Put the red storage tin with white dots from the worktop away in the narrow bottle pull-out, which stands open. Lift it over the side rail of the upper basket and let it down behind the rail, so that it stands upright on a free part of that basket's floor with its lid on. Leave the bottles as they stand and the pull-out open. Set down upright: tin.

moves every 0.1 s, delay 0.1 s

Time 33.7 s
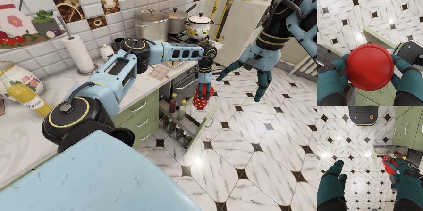C552 R574567324500600500433500574112t519434631i519566631m481566631r481434631e570530249 L570619365524597492470499405084t519550631i519449632m481453631r481546631e487553341

L502506499i502538497m502540493r502460493
Li502538497m502540493r502460493
Li502538497m502540493r502460493
Li502538497m502540493r502460493
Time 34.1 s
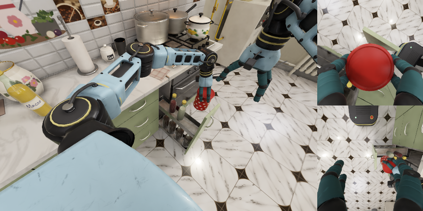C552 R574567324500600500433500574112t519434631i519566631m481566631r481434631e571530249 L571622365525597492470500405084t519550631i519449632m481453631r481546631e488554340

Li502538497m502540493r502460493
Li502538497m502540493r502460493
R500501497 L499499498i502538497m502540493r502460493
R500505497e498507501 L499504498i502538497m502540493r502460493e503502499
R500512497e498514501 L499510498i502538497m502540493r502460493e504509499
R499520497e500521500 L500519498i502538497m502540493r502460493e504517499
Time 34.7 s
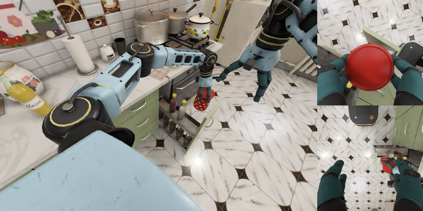C552 R574568324500600500433500574112t519434631i519566631m481566631r481434631e571531249 L571622365525597492470500405084t519550631i519449632m481453631r481546631e488554340

R499528497e503526500 L500526499i502538497m502540493r502460493e504525499
R500529497e503527499 L500528499i502538497m502540493r502460493e504527499
R500528497e502527500 L500528499i502538497m502540493r502460493e503528499
R500524496e499525500 L499523498i502538497m502540493r502460493e503525499
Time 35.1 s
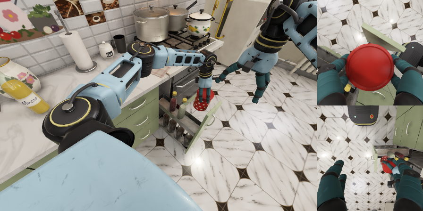C552 R574569324500600500433500574112t519434631i519566631m481566631r481434631e572531249 L571624366525597492470500405084t519550631i519449632m481453631r481546631e488554340

R500524496e498527501 L499523498i502538497m502540493r502460493e502526499
R500526497e498528501 L499524498i502538497m502540493r502460493e502527499
R499525497e497527501 L499524498i502538497m502540493r502460493e503527499
R499526497e497527501 L500526498i502538497m502540493r502460493e503528499
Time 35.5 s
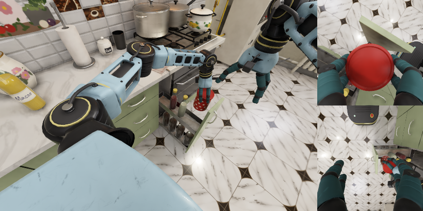C552 R574569324500600500433500574112t519434631i519566631m481566631r481434631e572532249 L571624365525597492470500405084t519550631i519449632m481453631r481546631e488554340

R499527497e497528501 L500526498i502538497m502540493r502460493e503529499
R500528497e498530501 L500527498i502538497m502540493r502460493e503530499
R500528497e498530501 L499527499i502538497m502540493r502460493e503529499
R500527497e497530501 L499526499i502538497m502540493r502460493e503529499
